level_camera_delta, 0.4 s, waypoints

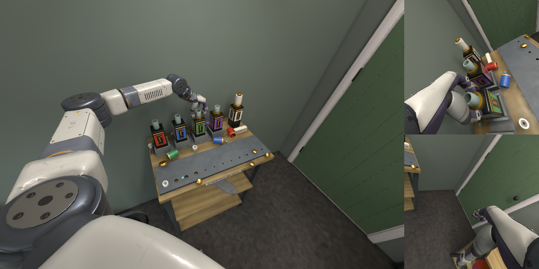R 587 371 -4, 0 100 0, 53 0 85, 96, tips 15 -12 123, 21 106 124, 4 106 125, -13 107 122, -28 104 102. L -15 459 632, 1 100 1, -79 1 -62, 41, tips 15 -12 124, 24 -68 125, 7 -67 126, -10 -42 56, -22 -42 51. Base. Head 32 44. Camera 641, 0 69 72, 100 0 0

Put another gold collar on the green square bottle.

R500500500 L500499500500500500502t500502500i500498500m500498500r500500500l501501501 B500500500
